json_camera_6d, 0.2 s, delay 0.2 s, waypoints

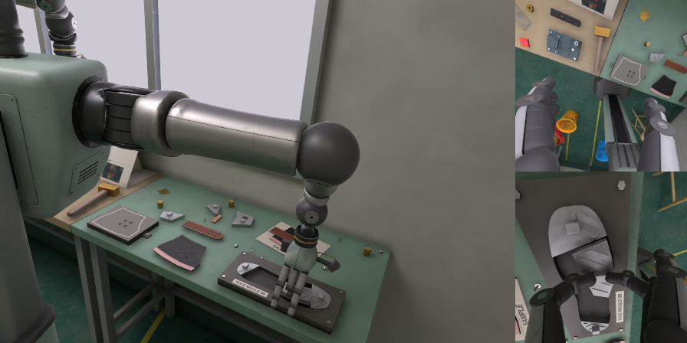R 98 312 911, -14 93 34, -46 24 -86, 11, tips 0 -16 129, 23 82 144, 0 13 130, -23 82 144. L -575 -212 1078, -8 91 42, 98 15 -14, 126, tips 0 76 145, 23 -74 147, 0 -74 147, -23 -74 147. Base. Camera 701, 8 -90 -42
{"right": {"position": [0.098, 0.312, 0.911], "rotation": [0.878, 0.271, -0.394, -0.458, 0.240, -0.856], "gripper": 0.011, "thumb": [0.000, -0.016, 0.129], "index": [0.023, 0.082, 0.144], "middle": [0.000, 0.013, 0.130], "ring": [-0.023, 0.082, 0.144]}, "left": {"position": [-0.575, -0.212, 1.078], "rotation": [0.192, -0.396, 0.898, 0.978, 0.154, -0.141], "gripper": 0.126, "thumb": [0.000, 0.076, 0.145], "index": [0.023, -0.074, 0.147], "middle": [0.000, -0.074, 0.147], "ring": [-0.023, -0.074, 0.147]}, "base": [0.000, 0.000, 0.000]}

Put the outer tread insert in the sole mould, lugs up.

{"right": {"position": [0.099, 0.327, 0.914], "rotation": [0.882, 0.269, -0.387, -0.451, 0.241, -0.860], "gripper": 0.000, "thumb": [0.000, 0.000, 0.119], "index": [0.023, 0.082, 0.144], "middle": [0.000, -0.011, 0.114], "ring": [-0.023, 0.082, 0.144]}, "left": {"position": [-0.576, -0.212, 1.078], "rotation": [0.192, -0.397, 0.897, 0.978, 0.153, -0.141], "gripper": 0.126, "thumb": [0.000, 0.076, 0.145], "index": [0.023, -0.074, 0.147], "middle": [0.000, -0.074, 0.147], "ring": [-0.023, -0.074, 0.147]}, "base": [0.000, 0.000, 0.001]}
